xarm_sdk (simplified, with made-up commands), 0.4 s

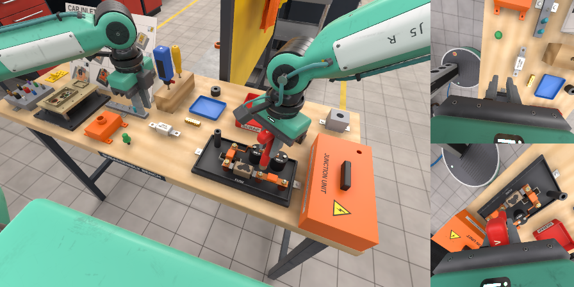R 458 5 160, -1 0 -100, 55 83 -1, 21. L 483 354 169, 0 0 -100, 100 -6 0, 18. Base. Camera 127 27 546, 60 21 -77, 32 -95 0
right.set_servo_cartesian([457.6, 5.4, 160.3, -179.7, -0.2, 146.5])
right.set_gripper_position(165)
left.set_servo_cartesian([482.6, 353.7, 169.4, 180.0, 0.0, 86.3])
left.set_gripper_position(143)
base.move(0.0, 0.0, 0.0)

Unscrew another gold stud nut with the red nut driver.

right.set_servo_cartesian([457.9, 4.5, 128.2, -179.7, -0.2, 146.5])
right.set_gripper_position(0)
left.set_servo_cartesian([482.9, 354.0, 169.3, 180.0, 0.0, 86.3])
base.move(0.0, 0.1, 0.0)
